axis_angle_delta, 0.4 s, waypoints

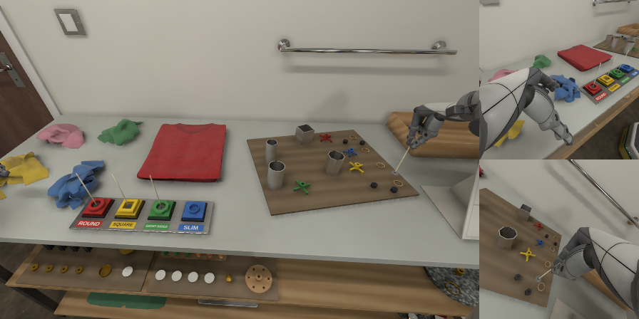R 502 -618 177, 5 -1 -100, 98 -22 6, 0, tips 17 41 135, 18 56 136, 7 47 77, -11 43 68. L 639 489 147, -26 -42 -87, -85 53 0, 104, tips 9 10 133, 25 -112 135, 7 -113 135, -11 -113 131. Base. Head -15 40. Camera 136 -22 537, 74 -20 -64, -26 -97 0

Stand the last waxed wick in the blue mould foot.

right position: 4.0 14.7 3.0; rotation: -0.23 0.13 0.97 0.6; thumb: 0.0 0.4 -0.1; index: 0.0 -0.3 -0.1; middle: 0.0 0.0 0.0; ring: 0.0 0.0 0.0
left position: 0.0 0.0 0.0
base: 0.0 0.0 0.0
